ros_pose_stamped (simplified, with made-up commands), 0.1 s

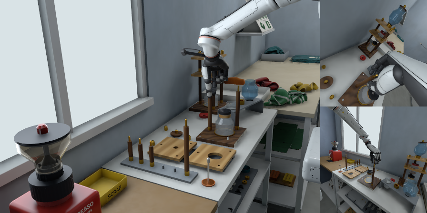R 626 -167 209, -1 0 -100, 22 -98 0, 22, tips 21 45 177, 34 88 178, 9 89 178, -14 57 93, -31 56 82. Base. Camera 121 1099 593, 50 -81 -31, -86 -51 -5
pose: {position: {x: 0.6260, y: -0.1668, z: 0.2092}, orientation: {x: -0.994, y: -0.108, z: 0.004, w: 0.001}}
gripper: {position: 0.0221}
thumb: {thumb_x: 0.0213, thumb_y: 0.0449, thumb_z: 0.1766}
index: {index_x: 0.0338, index_y: 0.0880, index_z: 0.1779}
middle: {middle_x: 0.0088, middle_y: 0.0886, middle_z: 0.1778}
ring: {ring_x: -0.0139, ring_y: 0.0574, ring_z: 0.0929}
little: {little_x: -0.0305, little_y: 0.0562, little_z: 0.0821}
base: {forward: 0.0000, left: 0.0000, turn_left: 0.000}

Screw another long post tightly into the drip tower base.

pose: {position: {x: 0.6250, y: -0.1674, z: 0.2104}, orientation: {x: -0.953, y: -0.304, z: 0.000, w: -0.001}}
gripper: {position: 0.0222}
thumb: {thumb_x: 0.0212, thumb_y: 0.0443, thumb_z: 0.1766}
middle: {middle_x: 0.0088, middle_y: 0.0889, middle_z: 0.1778}
ring: {ring_x: -0.0139, ring_y: 0.0567, ring_z: 0.0937}
little: {little_x: -0.0305, little_y: 0.0562, little_z: 0.0841}
